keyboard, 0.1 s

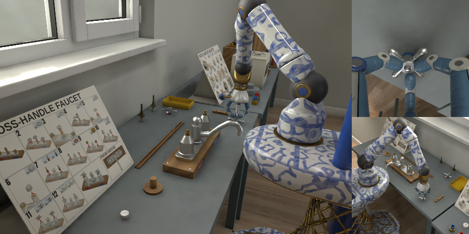R 311 533 1292, 0 100 1, 22 -1 98, 19, tips 0 -22 130, 13 7 129, -13 7 129. Base. Camera 556, 2 38 92, 100 -5 0

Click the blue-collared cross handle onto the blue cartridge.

> a2 r8 s2 x15 thumb 0 1 0 index -2 -1 0 middle 1 -1 0
